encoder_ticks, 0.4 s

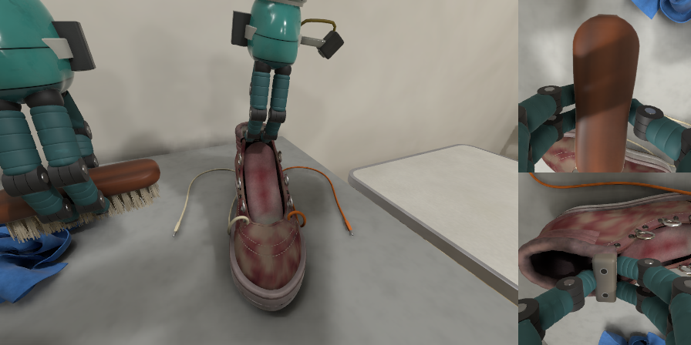R joints 83 46 -63 96 80 -84 -111, 508 -82 949, 14 13 -98, -99 6 -14, 12, tips 0 -14 145, 12 15 146, -12 15 146. L joints 111 53 -104 113 102 -62 -90, 404 103 936, 0 -3 -100, 97 24 -1, 27, tips 0 21 144, 12 -23 146, -12 -23 145. Torso joints 480. Base. Head -12 30. Camera 197 -19 1058, 85 -18 -50, -21 -98 0
2991,2571,1328,3138,2960,1088,780,12,0,-14,145,12,15,146,-12,15,146,3317,2653,868,3328,3211,1338,1019,27,0,21,144,12,-23,146,-12,-23,145,480,0,0,2048,1912,2391

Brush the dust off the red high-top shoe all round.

2985,2570,1324,3141,2950,1095,783,0,0,17,125,12,-10,134,-12,-10,134,3326,2610,869,3323,3214,1345,1045,12,0,-8,130,12,4,135,-12,4,134,480,0,0,2048,1912,2391
